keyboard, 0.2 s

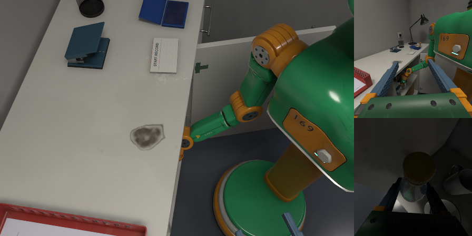R -119 998 284, -57 73 -38, -53 2 84, 57. L 146 578 83, -32 7 95, 95 -6 32, 80. Camera 1113, -1 89 47, 100 1 0

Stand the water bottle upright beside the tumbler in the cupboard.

R> a8 f5 w1 x4
